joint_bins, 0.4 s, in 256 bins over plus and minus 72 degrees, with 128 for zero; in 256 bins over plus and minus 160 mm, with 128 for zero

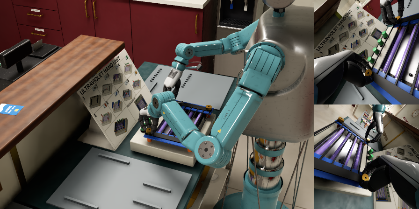R joints 45 26 -55 94 59 -63 -21, 458 -47 114, 0 -1 -100, 35 94 -1, 18, tips 15 31 124, 23 63 125, 6 65 124. L joints 21 39 -30 112 35 -67 12, 458 205 116, 0 1 -100, -89 45 1, 18, tips 16 -32 124, 24 -64 125, 6 -65 125. Torso joints 359. Base. Camera -67 1319 1070, 33 -76 -56, -92 -39 -2

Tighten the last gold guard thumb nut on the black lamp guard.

108 111 135 146 48 97 223 7 128 125 130 128 129 129 128 129 129 156 128 113 90 198 114 18 9 128 133 130 128 127 128 128 125 128 128 128 128 128
